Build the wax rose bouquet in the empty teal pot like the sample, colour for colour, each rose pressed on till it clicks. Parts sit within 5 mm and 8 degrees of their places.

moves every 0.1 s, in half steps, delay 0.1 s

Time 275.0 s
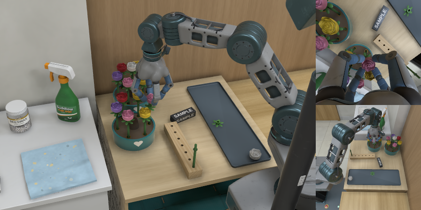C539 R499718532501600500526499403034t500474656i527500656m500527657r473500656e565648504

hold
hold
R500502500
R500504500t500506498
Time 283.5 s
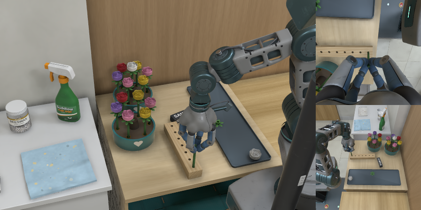C539 R534729485500600500456500410005t500489658i512500658m500512658r488500658e599633487

Rt500505498
Rm500492496
Rr506500497
hold
R500494500
R500482500
R500468500
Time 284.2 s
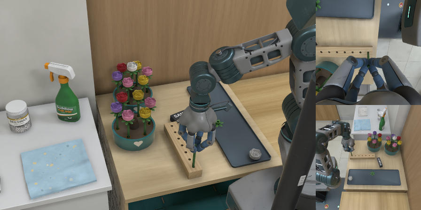C539 R534729485500600500456500410003t500489658i511500658m500512658r489500657e599633487

R500458500
R496446512
R486432531
R476422549t500505497i492500496m499491495
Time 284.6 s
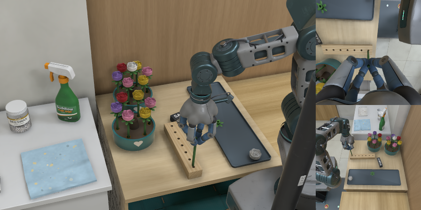C539 R534720486500600500456500410003t500489658i512500658m500512658r489500657e602632487

R465422561t500506497i491500495m499490495r507500496
R456424567i490500495m499489494r508500496
R450428570m499489494
R450438563m499489494
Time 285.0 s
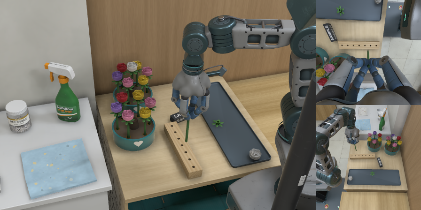C539 R527703498500600500456500410003t500489657i511500657m500511658r489500657e598632489

R453452550m499489494e446516519
R456462543e446516519
R456466543t500507497m499489494e442504506
R448468544m499489494e433496495
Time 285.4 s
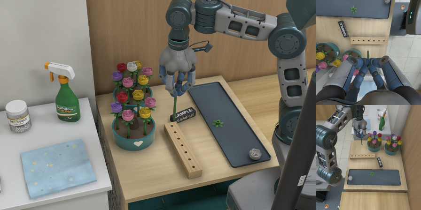C539 R517692510500600500456500410003t500489657i511500657m500511658r489500657e586635493

R442470542m499489495e425502497
R432476546m499489494
R419484554m498489494
R409510551m498489494
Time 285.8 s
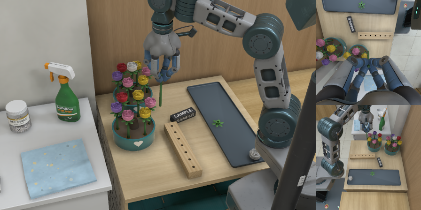C539 R505685519500600499456500410003t500490658i511500658m500512658r489500657e570636493

R411542541m498489494
R429570529m498489494
R451592518m498489494
R472592510m498489494
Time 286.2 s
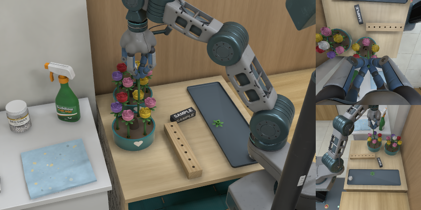C539 R487692528501600499456500410003t500490658i511500658m500511658r489500657e550646499

R488574504m498489494e502500501
R496548502m498489494e505496496
R498520499m498489494e503496495
Rt500506497i492500496m498490495r506500497
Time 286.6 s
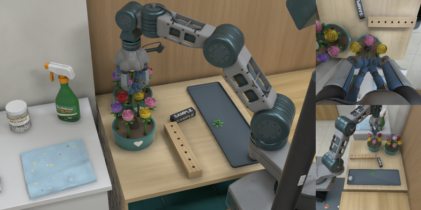C539 R483707529501600500456500410003t500490658i511500658m500511658r489500657e549647500

Rt500505498i493500497m498491496r505500498
Rm498491496
R500502500t499505497m498491495
R503506499m498491495
R503508499m498491495
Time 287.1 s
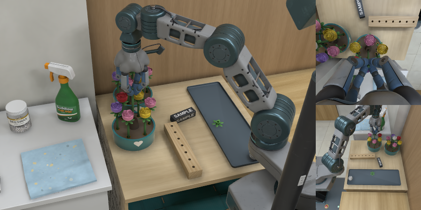C539 R483708529500600500456500410003t500489658i511500658m500512658r489500658e549647499

R503510499m498491495
R501512498m498491495
R500512500m498491495
R500510500m498491495
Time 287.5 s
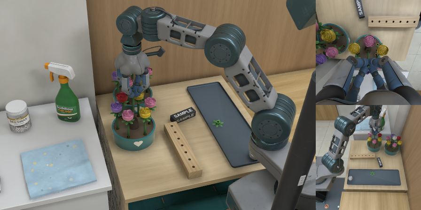C539 R484710529500600500456500410003t500489657i511500658m500512658r489500658e550647499

R500510500m498491496
R500512500m498491496
R500512500m498491496r506500497
R500510500m498491495
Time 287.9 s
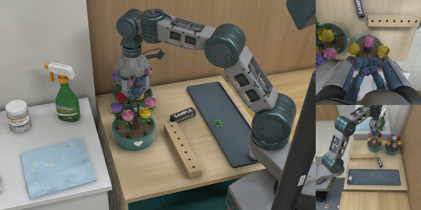C539 R484713529500600500456500410003t500489657i511500658m500512658r489500658e550647500

R500510500m498491495
R500512500m498491495
R499512502m498491495
R499510502m498491495
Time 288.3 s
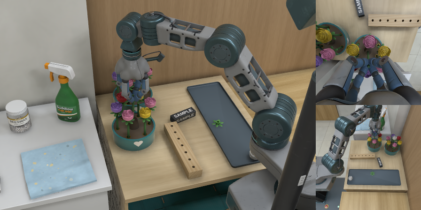C539 R484715529500600500456500410003t500489657i511500658m500512658r489500657e550648500

R500510500m498491495
R500510500t499505498m498491496
R499510502t499505498m498491496
R500512500m498491495
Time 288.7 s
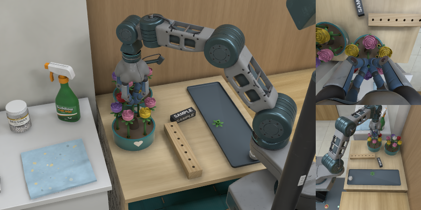C539 R484718529500600500456500410003t500489657i511500658m500512658r489500657e549648500

Rt499505497m498491495
Rt499505497m498491495
R500502500t499505497i493500496m498491496
Rt499505498m498491496
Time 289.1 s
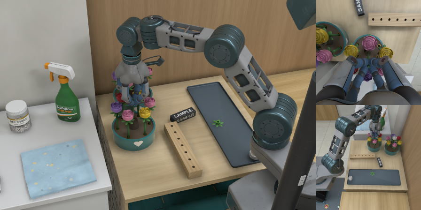C539 R484719529500600500456500410003t500489657i511500658m500512658r489500657e549648500

Ri492500496m498490496
Rt499506497i491500495m498489494r507500496
Rt499507497i490500495m498489494r508500496
Rt500504498i495500497m499494497r504500498
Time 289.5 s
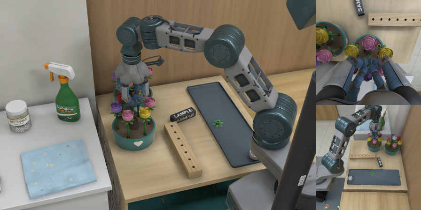C539 R484719529500600500456500410003t500489658i511500658m500511658r489500657e549648500

Rt500501500i499500500m500499500r501500500
Rt500498500i502500500m500502500r498500500
Rt500496500i504500500m500504500r496500500
Rt500492499i507500499m500508499r492500499
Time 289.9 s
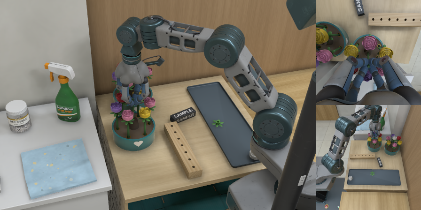C539 R484719529500600500456500410005t500488658i513500658m500513659r488500658e549648500

Rm500506499r494500500
Rt500496500
Ri501500500m500501500
hold
